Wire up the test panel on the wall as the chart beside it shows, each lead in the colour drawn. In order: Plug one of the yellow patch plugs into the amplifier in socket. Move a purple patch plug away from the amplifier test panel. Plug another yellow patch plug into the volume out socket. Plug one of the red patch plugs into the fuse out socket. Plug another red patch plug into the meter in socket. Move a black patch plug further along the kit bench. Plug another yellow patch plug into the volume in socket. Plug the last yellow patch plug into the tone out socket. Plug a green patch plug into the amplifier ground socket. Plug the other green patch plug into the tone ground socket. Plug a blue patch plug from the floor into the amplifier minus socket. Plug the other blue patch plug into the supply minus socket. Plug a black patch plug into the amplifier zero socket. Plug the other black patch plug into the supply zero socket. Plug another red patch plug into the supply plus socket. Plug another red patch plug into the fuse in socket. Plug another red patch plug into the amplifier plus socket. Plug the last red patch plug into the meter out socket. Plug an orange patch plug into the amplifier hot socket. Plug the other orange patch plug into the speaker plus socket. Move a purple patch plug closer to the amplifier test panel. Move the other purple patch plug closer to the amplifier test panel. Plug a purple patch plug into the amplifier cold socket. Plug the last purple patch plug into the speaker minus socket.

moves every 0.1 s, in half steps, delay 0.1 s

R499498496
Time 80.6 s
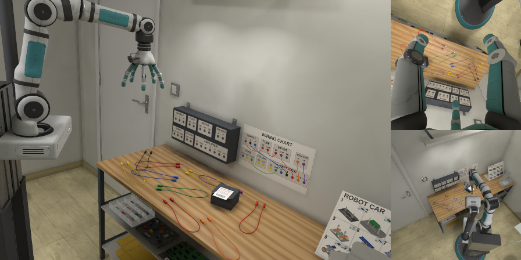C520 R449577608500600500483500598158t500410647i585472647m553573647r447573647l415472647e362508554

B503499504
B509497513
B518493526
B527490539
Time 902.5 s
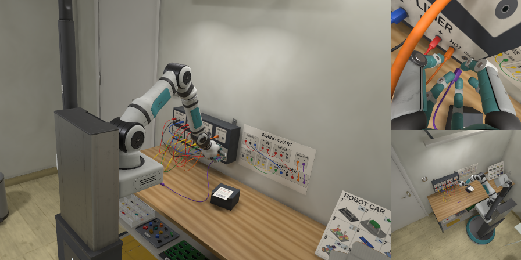C520 R551689664550569552554522419053t500446647i525492647m522529647r499513647l497490643e488561583

Rl510509492
Rr500490496l505507495
hold
hold
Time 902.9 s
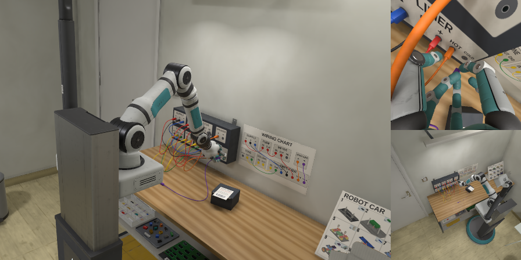C520 R551689664550569552554522419051t500445646i524492647m522529647r496507646l507496636e488561583

R501498497
hold
hold
hold
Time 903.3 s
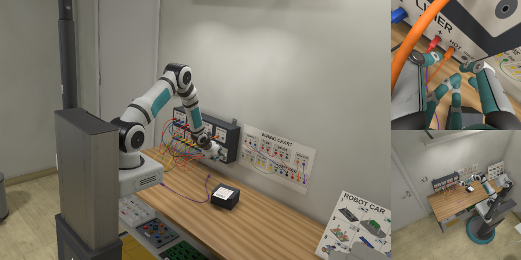C520 R551689664550569552554522419049t500445646i524492646m522529647r497505645l506497636e488561583

Ri511496500
hold
hold
hold
hold
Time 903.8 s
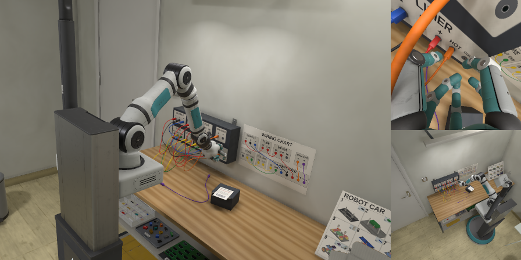C520 R551689664550569552554522419049t500445646i535488647m522529647r497505645l506497636e488561583

Ri501500500
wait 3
Rt500523500i492503500m495494500r493508501l482499509
Rt500527500l486501504
Rr493509501l487500504
Ri497501500r493509500l486498503
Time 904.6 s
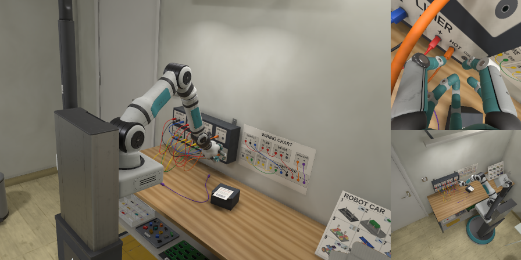C520 R551689664550569552554522419037t500466647i529491647m518525647r492512645l495497640e488561583

Rr492510501l485496505
Rr493510501l484495505
Rr495507501l485495504
hold
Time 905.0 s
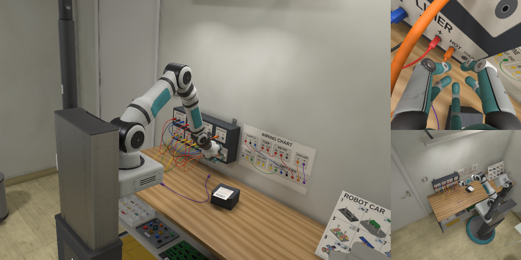C520 R551689664550569552554522419041t500472646i527491647m517523647r484522646l479493645e488561583

hold
hold
R488498485
R475496473
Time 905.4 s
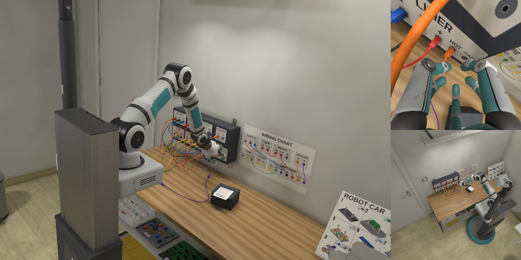C520 R551689664550569552554522419043t500471646i527491647m517523647r482525646l471491647e488560583

R462490463501496497500
R451482454500492496500
R440464448498484494500
R433448448499474492500
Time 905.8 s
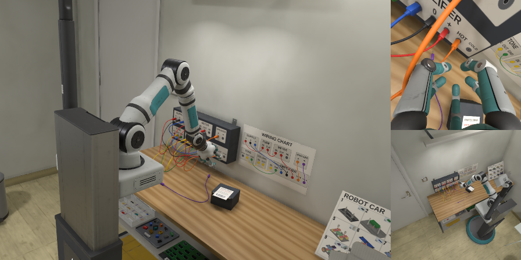C520 R541686655549568555559521422043t500472646i527491647m517523647r482525646l471491647e484552578

R427436448499464487500
R423432448499456485500
R420440451499452487500
R418454454500448489500
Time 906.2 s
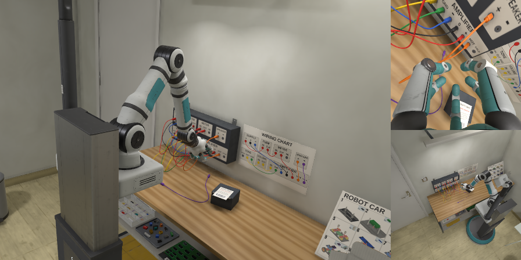C520 R524672644538564567580513442043t500472646i527491647m517523647r482525646l471491647e477538565

R421474459500446494500
R426494464499446496500
R432518472498446501500
R438538477498446505500
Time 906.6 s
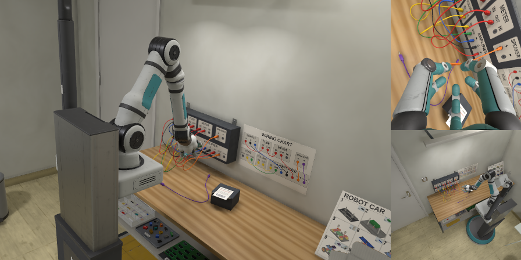C520 R506668636512563577597509478043t500472646i527491647m517523646r482525646l471491647e477534559

R446560482497444508500
R450578487495444510500
R458596490494446513500
R466606494494448513500
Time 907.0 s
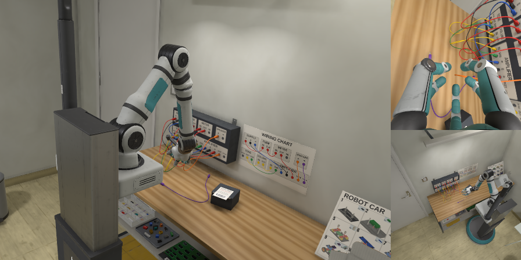C520 R493683633476565572597515519043t500472646i527491647m517523646r482525646l471491647e491547568

R472600494496454512500
R480586493497464508500
R487562494498478505500
R492538497499490503500
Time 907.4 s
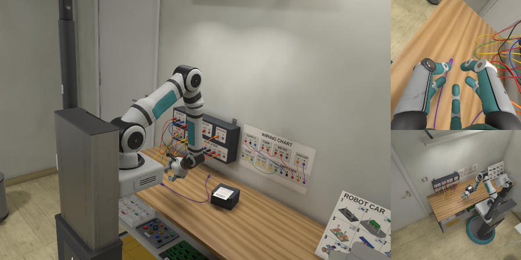C520 R486704632450564558585523547043t500472646i527491647m517523646r482525646l471491647e501566577

R497516497500496500500
hold
hold
hold
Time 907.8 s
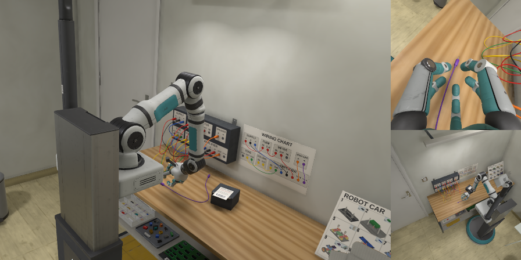C520 R486708632448564557584524550043t500472646i527491647m517523646r482525646l471491647e502568578

R493506509
R485516523500498500500
R477524536
R471530543500496500500
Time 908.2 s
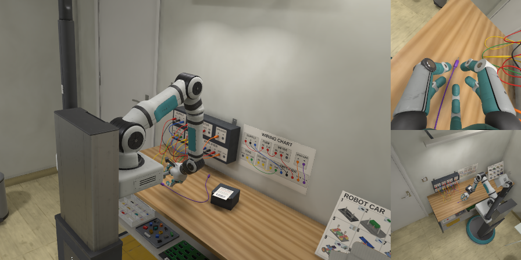C520 R483710635448564556583524550043t500472646i527491647m517523646r482525646l471491647e499572582

R468534546
R470534545500498500500
R476532537
R483528528502498499500
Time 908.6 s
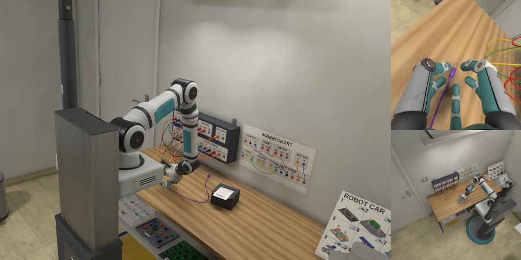C520 R477718646446564554582524552043t500472646i527491647m517523646r482525646l471491647e495580590

R489524515
R496520506
R498516501
R497510499
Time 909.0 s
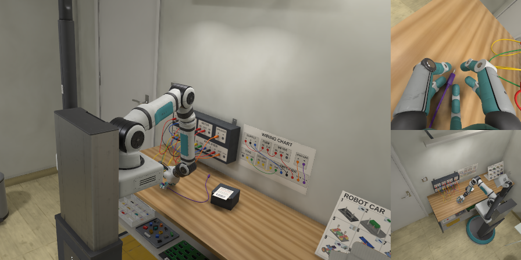C520 R475724649446564554581524553042t500472646i527491647m517523646r483524646l472490646e494585592

R497508499r497502502l497502501
Rr494504503l494503502
Rr490505503l490504502
Rr488507503l487506502
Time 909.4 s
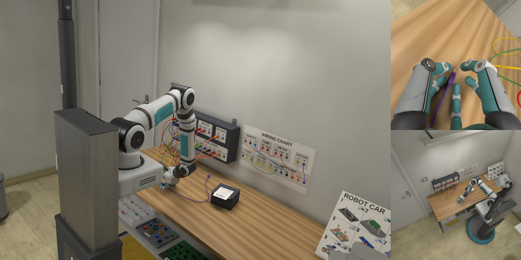C520 R475724649447565554582523553041t500472646i527491647m517523646r485523646l474489646e494585593

Rt500492500i508497500m505506500r498494502l503509502
Rr504489501l509509501
hold
Rr501495501l502503501
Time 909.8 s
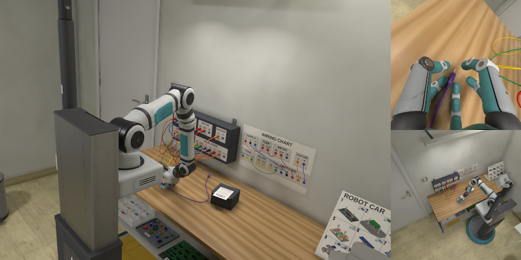C520 R475725650447565554582523553045t500465647i533489647m521528646r487518648l479494647e494586593

Rr496498502l497504502
Rr496497502l498505502
Rr497497501
hold
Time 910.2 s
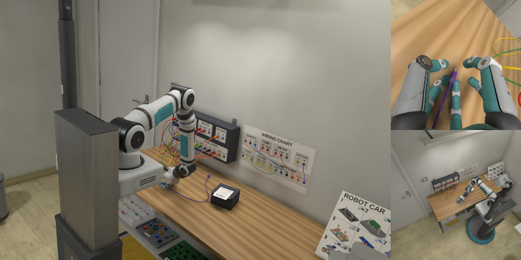C520 R475724650446564555582523553046t500464647i535488647m522529647r489517650l481494649e494586593

hold
hold
Rr511484491l518506492
Rr512482490l521507489
Rr509483491l519507490
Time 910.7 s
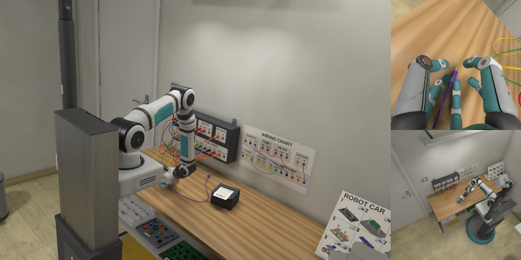C520 R474725650446564554581524553042t500464646i535488647m522529647r497514647l489492647e494586593

Rr499488496l508510494
Rr496489497l504511496
hold
hold
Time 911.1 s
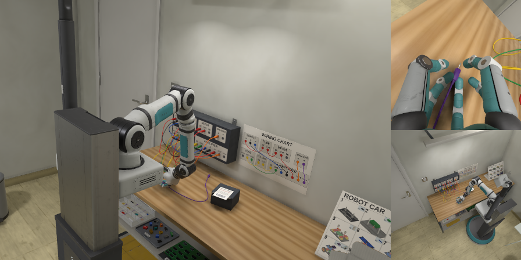C520 R474725650446564554581524553041t500464646i535488647m522529647r500513646l492491646e494586593

hold
hold
Rt500485500i492503500
hold
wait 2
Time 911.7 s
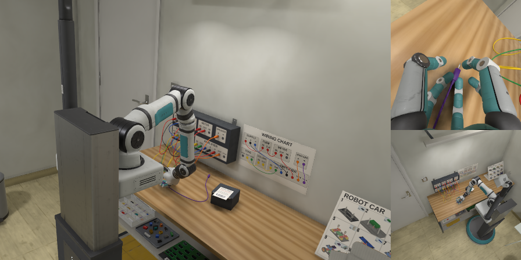C520 R474725650446564554581524553050t500451647i529491647m522529647r499513646l492491646e494586593

hold
hold
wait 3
R502476495
R505452492
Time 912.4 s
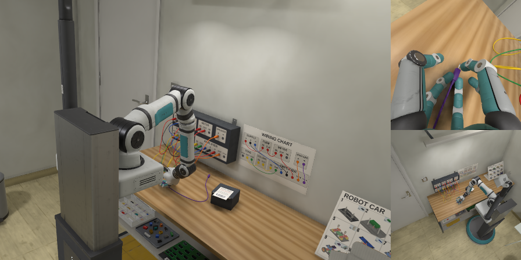C520 R474723649446564554581524553051t500449646i527491647m522529647r499513646l492491646e494585592

R508430488
R510420488
R509430490
R505452492
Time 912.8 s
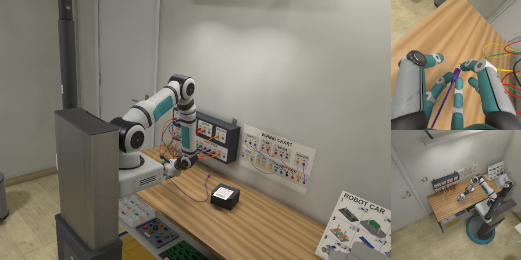C520 R476708647446564555582523553051t500449646i527491647m522529647r499513646l492491646e493571587

R502474495
hold
hold
hold
hold
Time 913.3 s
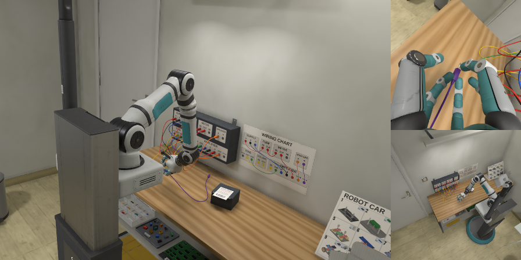C520 R477705647446564554581524553051t500449646i527491647m522529647r499513646l492491646e492568586

hold
R509480484499506503500
R520460469498514507500
R534440455500520511500
R541424444501526513500
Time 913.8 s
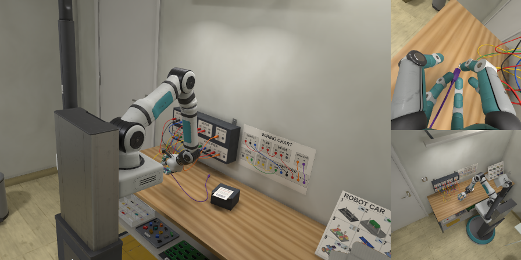C520 R480699643448563558584527547051t500449646i527491647m522529647r499513646l492491646e494561579

R544412434501530513500
R544408430503532514500
R546408429506532515500
R546408429508532514500
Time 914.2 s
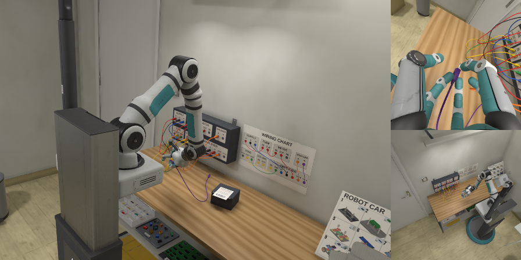C520 R490680629457557570590535526051t500449646i527491647m522529647r499513646l492491646e494545561

R547408431512532515500
R547410431517528517500
R549410432522522518500
R553408435524518512500
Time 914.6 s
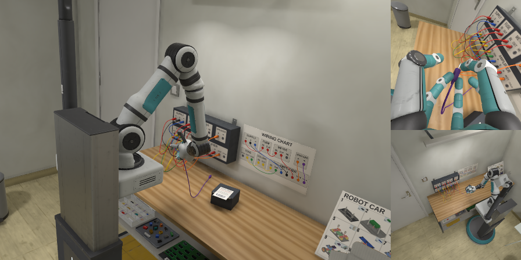C520 R501659614469544584589545510051t500449646i527491647m522529647r499513646l492491646e491534543

R557406442521516505500
R560408450518514496500
R566410460513516489500
R573410472510522488500
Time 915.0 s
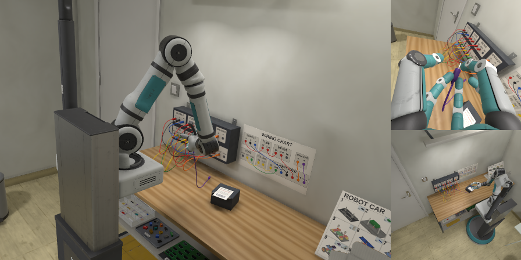C520 R515638602479531593589544505051t500449646i527491647m522529647r499513646l492491646e482527530

R579412487510528488500
R585418500510532488500
R589420509511528489500
R590418517511522489500
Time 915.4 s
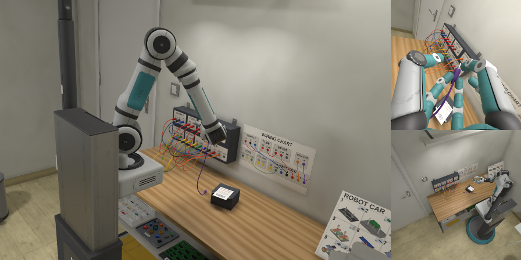C520 R534619601502525597592536489051t500449646i527491647m522529647r499513646l492491646e471523526

R581418527513514489500
R565418537514506486500
R535418549513502484500
R501420559511504485500
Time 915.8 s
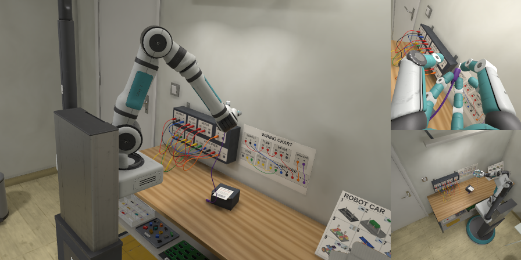C520 R551601608512515598594529484051t500449646i527491647m522529647r499513646l492491646e470523527

R459430567508504486500
R427440568506504487500
R411452564505504490500
R402460563503502492500
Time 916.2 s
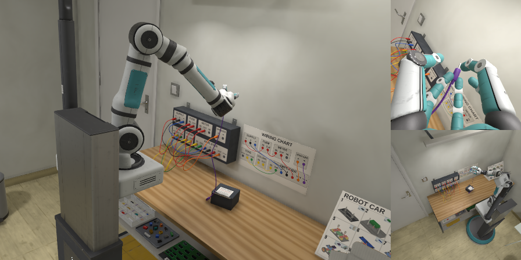C520 R541586624516508598596520483051t500449646i527491647m522529647r499513646l492491646e455520525

R399464562505498496500
R400464559506494498500
R400466559506492500500
R400466559509490501500
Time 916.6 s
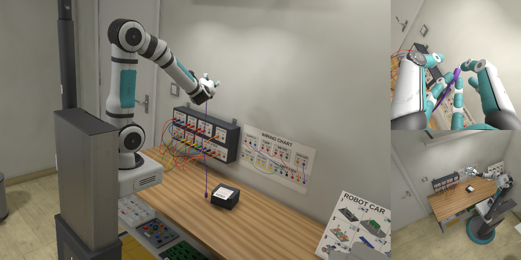C520 R518578638515504599597518485051t500449646i527491647m522529647r499513646l492491646e445519518

R400466559511488502500
R403464560511486502500
R404464562508488503500
R403464560504488505500
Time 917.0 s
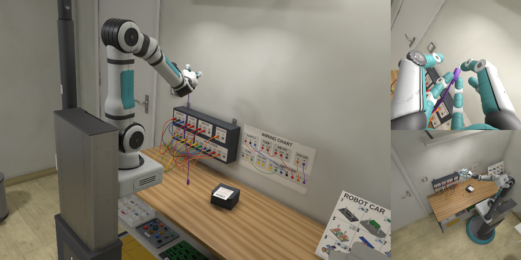C520 R495570652506497600598520494051t500449646i527491647m522529647r499513646l492491646e444520516

R401466561500490506500
R403470560496494506500
R409486558488496507500
R418508550482498509500
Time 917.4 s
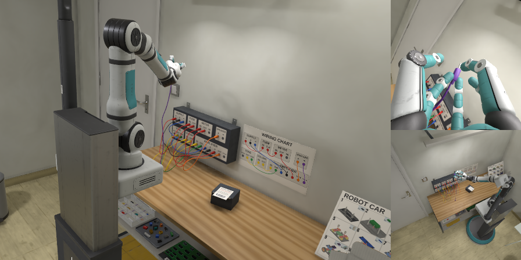C520 R473564666501499600597525499051t500449646i527491647m522529647r499513646l492491646e446519516

R444540534478500508500
R470570518476504509500
R502594499477508507500
R526606484476512505500
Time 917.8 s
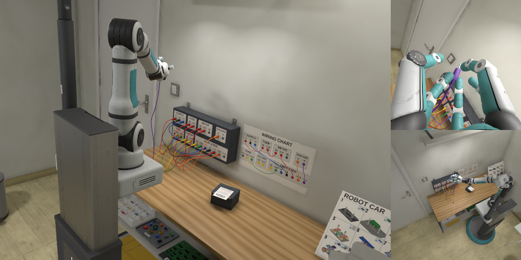C520 R462576673503516599595531492051t500449646i527491647m522529647r499513646l492491646e447519522

R541608474476514505500
R546608470479514506500
R547608472478514504500
R548608473476516505500
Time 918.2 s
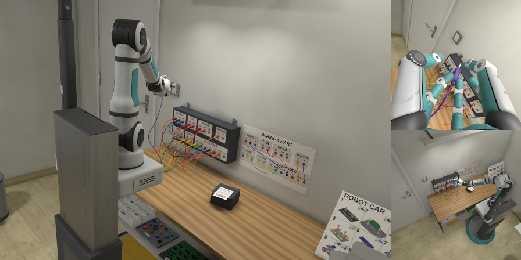C520 R471601667512534593592532477051t500449646i527491647m522529647r499513646l492491646e449520529

R547608472476516505500
R549608471476516505500
R551606470478516504500
R553604471479516506500
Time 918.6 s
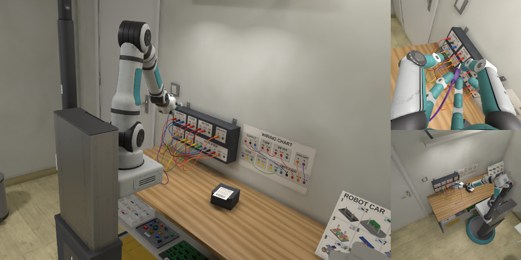C520 R482626662521550584587529461051t500449646i527491647m522529647r499513646l492491646e453522542

R560600471479518506500
R568594470481520505500
R579582470482522504500
R589572471486524503500
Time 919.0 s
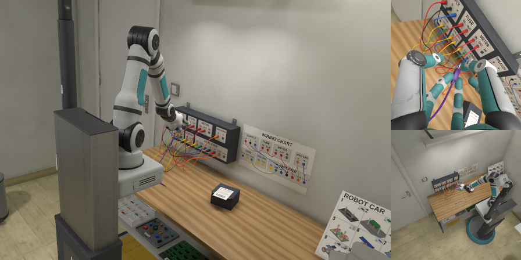C520 R496649655529563571580525445051t500449646i527491647m522529647r499513646l492491646e460527555

R598558471490526502500
R607546472493526503500
R612536473494526502500
R615530471498526501500
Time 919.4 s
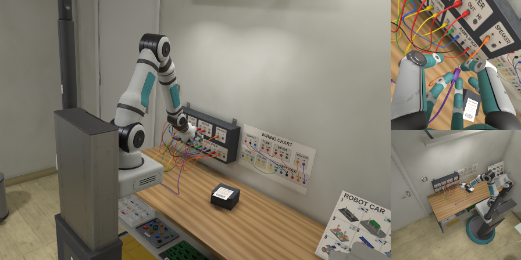C520 R519662650540569560567522429051t500449646i527491647m522529647r499513646l492491646e470534563

R612526475500526500500
R607526479500524500500
R586530491499520498500
R563536504499514498500
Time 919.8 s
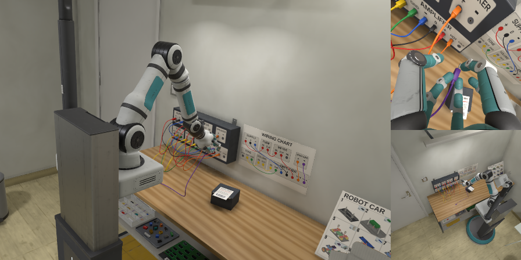C520 R544669646550570551552522418051t500449646i527491647m522529647r499513646l492491646e481541568

R538544520500508500500
R516548532502504499500
R505548541
R500544545
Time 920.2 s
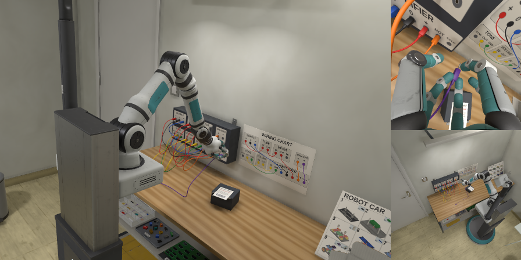C520 R551680651553570548548522415051t500449646i527491647m522529647r499513646l492491646e486552577

R497536544
R497526542
R497516531
R495508521
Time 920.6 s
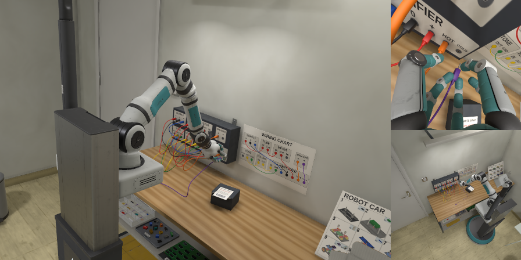C520 R551688662553570548548522415051t500449646i527491647m522529647r499513646l492491646e487560583

R497500510
hold
hold
hold
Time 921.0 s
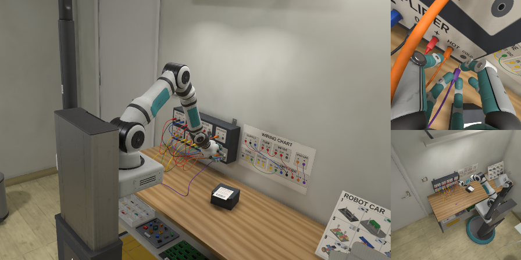C520 R551688664553570548548522415051t500449646i527491647m522529647r499513646l492491646e487561584

hold
hold
hold
hold
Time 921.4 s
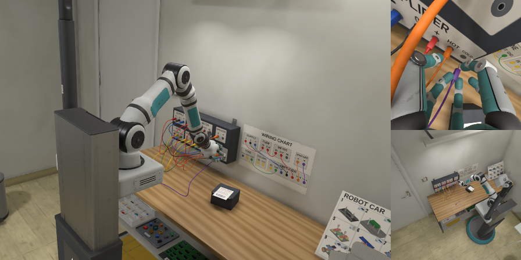C520 R551688664553570548548522415051t500449646i527491647m522529647r499513646l492491646e487561584

hold
hold
hold
hold
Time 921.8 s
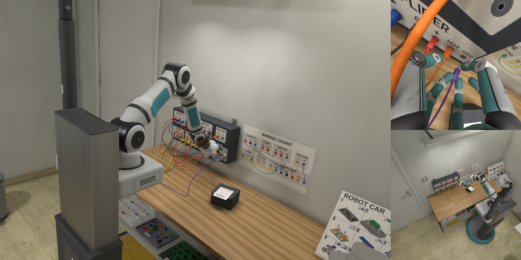C520 R551688664553570548548522415051t500449646i527491647m522529647r499513646l492491646e487560584

hold
R505496502
R509496507498500501500
R510496509
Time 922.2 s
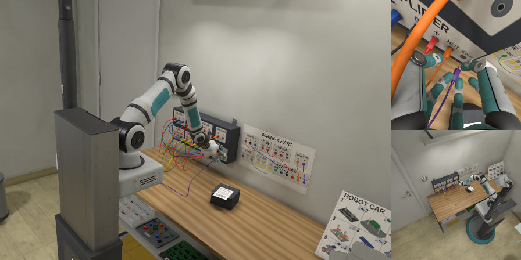C520 R551688665553570548548522415051t500449646i527491647m522529647r499513646l492491646e487561584

R509494507499500503500
R508496503
R507498502
R505500502
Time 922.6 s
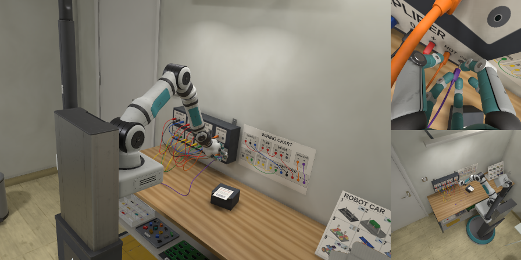C520 R553688666552571547548522415051t500449646i527491647m522529647r499513646l492491646e488562585

R504500500
R504502499
R504500500
R504498500
